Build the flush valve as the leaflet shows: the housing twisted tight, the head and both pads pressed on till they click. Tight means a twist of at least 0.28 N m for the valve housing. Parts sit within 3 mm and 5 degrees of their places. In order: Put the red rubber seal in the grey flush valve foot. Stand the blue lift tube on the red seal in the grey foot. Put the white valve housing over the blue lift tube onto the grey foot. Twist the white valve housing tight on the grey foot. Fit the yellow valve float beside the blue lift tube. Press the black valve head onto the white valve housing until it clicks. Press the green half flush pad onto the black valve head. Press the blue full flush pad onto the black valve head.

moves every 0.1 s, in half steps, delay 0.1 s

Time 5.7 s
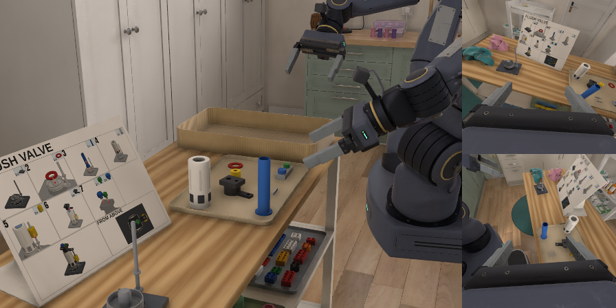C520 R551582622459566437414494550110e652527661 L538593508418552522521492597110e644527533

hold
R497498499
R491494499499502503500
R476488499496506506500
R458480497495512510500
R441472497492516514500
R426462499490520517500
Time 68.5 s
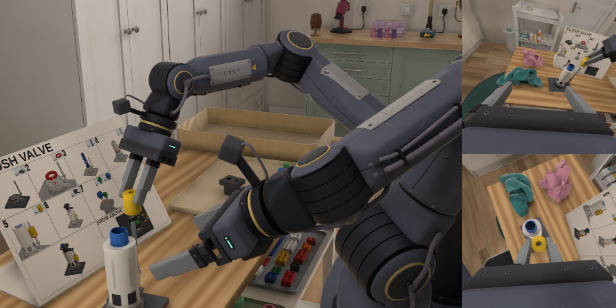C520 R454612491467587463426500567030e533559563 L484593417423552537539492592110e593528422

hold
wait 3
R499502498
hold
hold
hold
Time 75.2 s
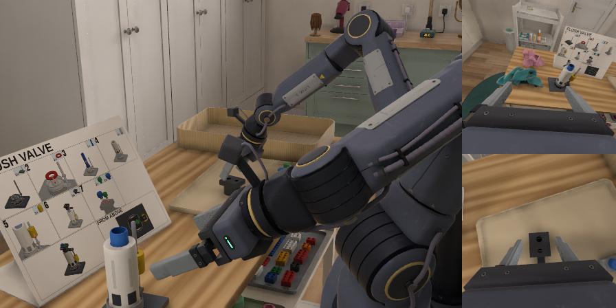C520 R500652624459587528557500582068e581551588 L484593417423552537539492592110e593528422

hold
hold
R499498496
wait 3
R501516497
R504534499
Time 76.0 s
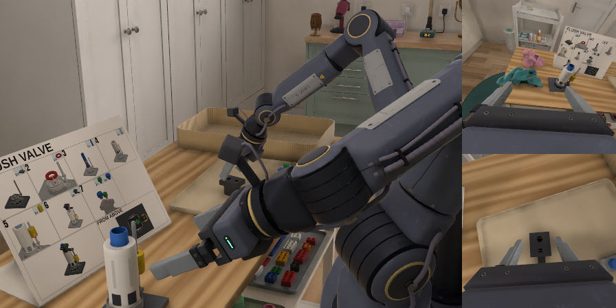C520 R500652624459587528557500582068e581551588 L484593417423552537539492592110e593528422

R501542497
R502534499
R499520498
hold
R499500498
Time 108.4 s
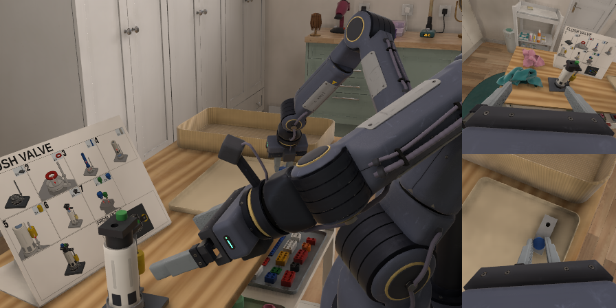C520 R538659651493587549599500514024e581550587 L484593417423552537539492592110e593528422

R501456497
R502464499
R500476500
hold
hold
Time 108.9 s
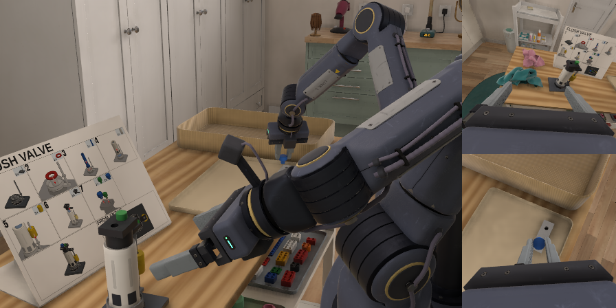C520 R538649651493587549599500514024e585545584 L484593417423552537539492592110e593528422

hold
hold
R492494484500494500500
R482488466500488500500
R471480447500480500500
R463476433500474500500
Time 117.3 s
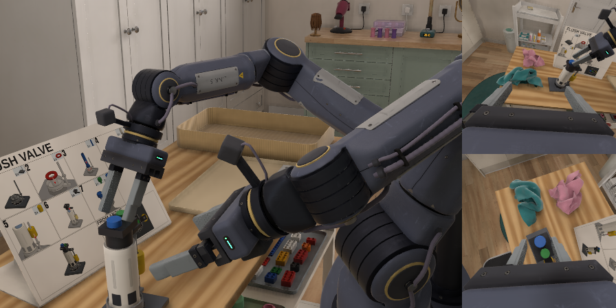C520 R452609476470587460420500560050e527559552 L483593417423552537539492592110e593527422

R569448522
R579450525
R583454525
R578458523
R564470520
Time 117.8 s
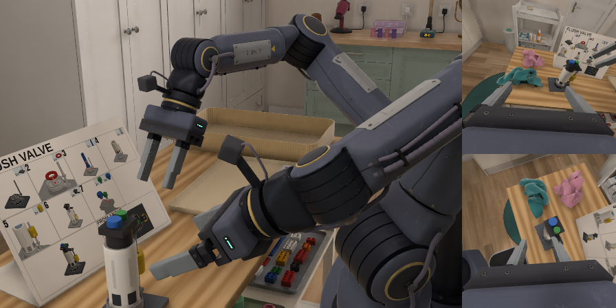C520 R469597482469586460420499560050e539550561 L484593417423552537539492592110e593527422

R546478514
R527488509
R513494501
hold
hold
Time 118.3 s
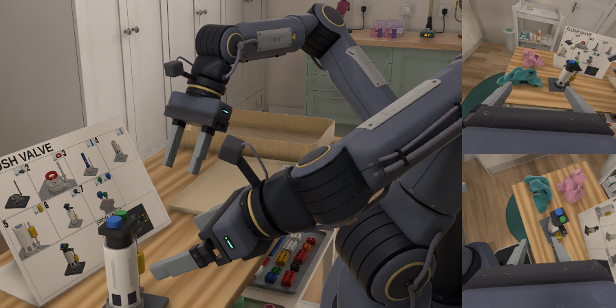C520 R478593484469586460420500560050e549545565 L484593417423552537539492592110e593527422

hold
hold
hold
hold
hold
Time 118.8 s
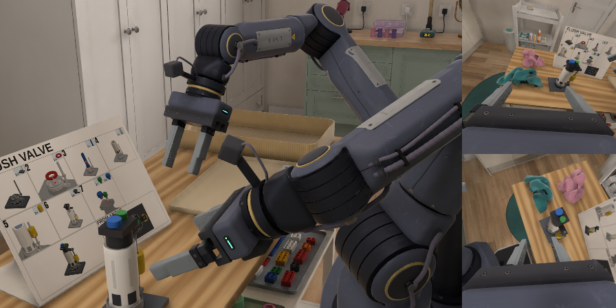C520 R478593484470587460420500560050e549545565 L484593417423552537539492592110e593528422

hold
hold
hold
hold
hold
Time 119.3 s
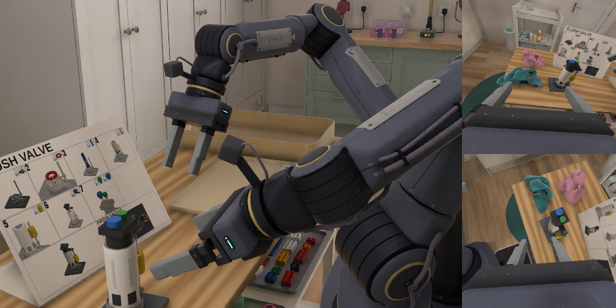C520 R478593484470587460420500560050e549545565 L484593417423552537539492592110e593528422

done
